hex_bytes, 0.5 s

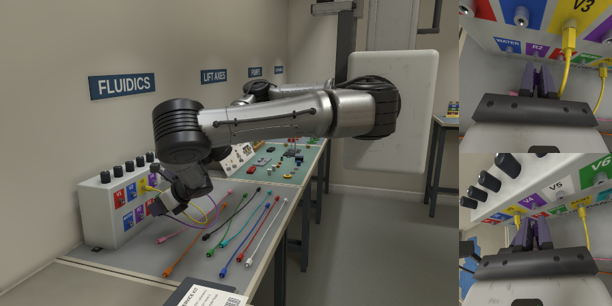R -191 331 1026, -85 52 6, 32 42 85, 13. L -227 408 940, -77 57 29, 36 1 93, 12. Base. Camera 494, -1 25 97, 100 2 0

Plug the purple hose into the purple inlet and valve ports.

8277F592C800800800FFF840802927800800800FFB800800800
